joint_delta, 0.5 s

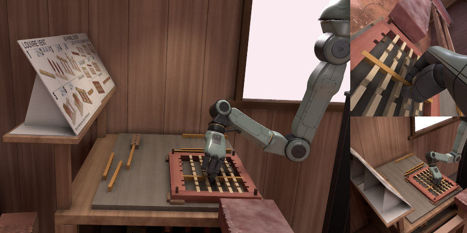R joints 6 8 113 38 -105 -78, 522 80 49, 19 -2 -98, 11 99 0, 6, tips 19 38 149, 21 73 150, 8 53 86, -13 48 77. Torso joints 602. Base. Camera 764 1267 592, -8 -96 -26, -100 7 5

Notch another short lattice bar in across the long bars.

R506530516501485554501t500499500i499500500m500500504r500500502 B500500500
